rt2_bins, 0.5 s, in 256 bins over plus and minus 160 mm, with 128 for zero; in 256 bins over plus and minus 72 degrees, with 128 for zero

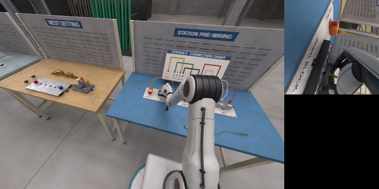R 810 94 69, 77 -46 -45, 53 85 4, 0, tips 24 50 155, 26 78 157, 9 64 88, -15 62 79, -32 59 72. Base. Camera 20 179 779, 67 19 -72, 27 -96 0

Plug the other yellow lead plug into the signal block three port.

0 131 128 125 128 128 128 255 128 129 128 129 127 127 128 128 129 128 128 128 128 128 128 128 128 128
